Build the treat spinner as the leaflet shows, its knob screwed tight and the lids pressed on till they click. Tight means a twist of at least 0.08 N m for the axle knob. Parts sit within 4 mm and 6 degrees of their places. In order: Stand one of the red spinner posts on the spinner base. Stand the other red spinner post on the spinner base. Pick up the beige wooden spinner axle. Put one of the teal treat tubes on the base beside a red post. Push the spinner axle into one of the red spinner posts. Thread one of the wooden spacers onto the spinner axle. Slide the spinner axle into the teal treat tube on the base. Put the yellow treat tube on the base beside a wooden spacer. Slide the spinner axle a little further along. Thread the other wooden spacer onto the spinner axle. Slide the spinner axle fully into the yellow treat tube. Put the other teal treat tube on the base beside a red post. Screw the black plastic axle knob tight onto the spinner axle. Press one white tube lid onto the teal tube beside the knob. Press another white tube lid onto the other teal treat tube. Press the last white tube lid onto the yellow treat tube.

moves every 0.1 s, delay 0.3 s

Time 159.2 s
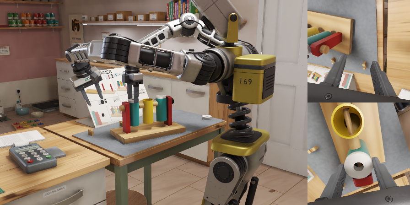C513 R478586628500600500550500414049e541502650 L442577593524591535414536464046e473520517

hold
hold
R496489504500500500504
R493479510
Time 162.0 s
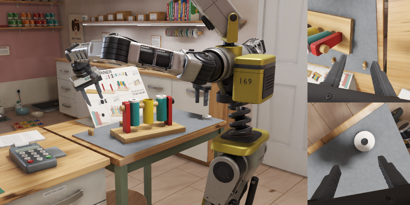C513 R567609700499600499543500410070e635533701 L442577593524591535414536464046e473520517

hold
hold
R500507499
R501516499499501500500
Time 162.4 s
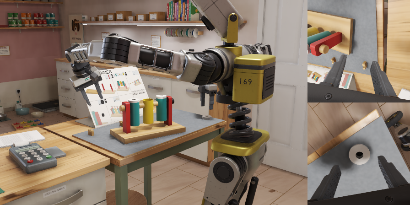C513 R572612698500600500542500409070e642539697 L442577593524591535414536464046e473520517

R501524500
R500527500e491501505 Le499500500
R500523499
R501517499
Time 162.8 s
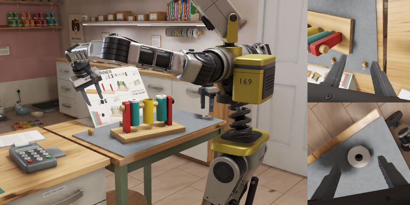C513 R573616698500600499542499409070e641539698 L442577593524591535414536464046e473520517

R500508500
R500503500
hold
R500500500500500500460
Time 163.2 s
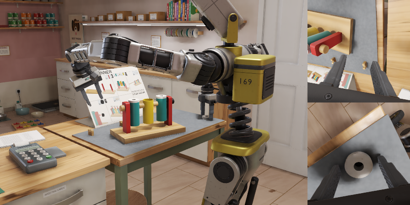C513 R573625698500600499542499409070e638539700 L442577593524591535414536464046e473520517

R500500500500500500460
R500500500500500500460
R500500500500500500490
R500500500500500500490
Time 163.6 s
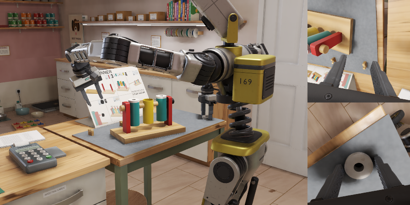C513 R573625698500600499542499409048e638539700 L442577593524591535414536464046e473520517

R500500500500500500490
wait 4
R496487502
R489475504
R473471506500499500500e482496509 Le500499500
R456473505
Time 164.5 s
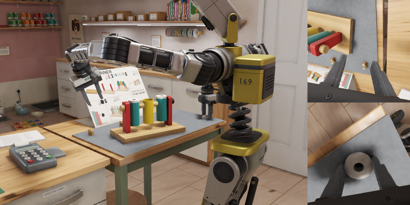C513 R573625698500600499542499409048e638539700 L442577593524591535414536464046e473520517

R447473498500498499500
R446471491
R449472484500499501500
R452473481500499501500
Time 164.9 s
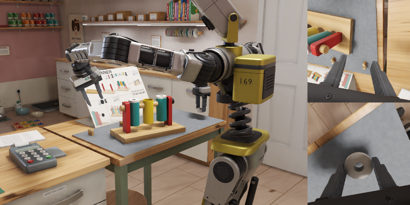C513 R562614699500600499542499409048e630537703 L442577593524591535414536464046e473520517

R458477481
R465480482500499500500e463485499
R467482481499498500500e461467493
R464480478e454447483
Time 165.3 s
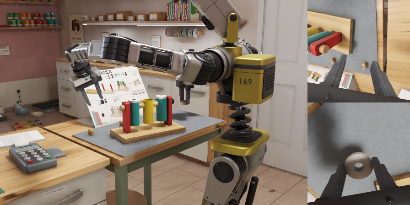C513 R540602693500600500544500410048e609531708 L442577593524591535414536464046e473520517

R460477475e451446475
R457475471501499501500e452458471
R457476467e455471470
R458477464500498500500e457478468
